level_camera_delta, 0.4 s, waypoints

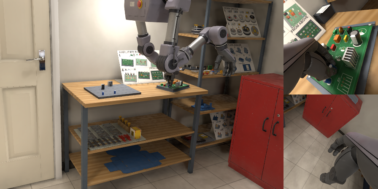R 453 281 1519, -15 98 -15, 85 21 49, 60, tips 15 9 125, 24 84 126, 5 84 125, -14 85 122, -36 84 110. L 264 522 2190, 3 100 3, 15 3 -99, 3, tips 15 -38 124, 21 -58 124, 5 -56 125, -12 -43 56, -28 -40 51. Base. Camera 564, 2 27 96, 100 -6 0

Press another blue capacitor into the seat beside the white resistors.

R500500500500500500501t500500500i500500500m500499500r500501500l500500500 L499502499499500500497t502480493i499510496m500511495r500500500l500500500 B500500500
